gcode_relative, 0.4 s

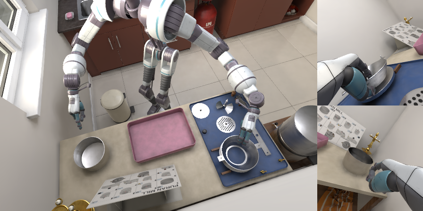R 656 -118 102, 22 14 -97, 83 50 26, 0, tips 45 96 117, 40 136 150, 8 50 80. L 237 800 60, 55 12 -82, -80 -18 -57, 17, tips 22 -41 153, 30 -80 154, 6 -78 154. Base. Camera 752 675 1113, -37 -35 -86, -56 83 -9

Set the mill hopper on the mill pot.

T2 G91 G1 X0.0 Y0.0 Z0.0 A0.0 B0.0 C0.0 S6.0
T2 M100 (thumb) 0.6 -5.5 -0.6
T2 M100 (index) 0.0 5.0 0.1
T2 M100 (middle) 0.0 6.4 0.1
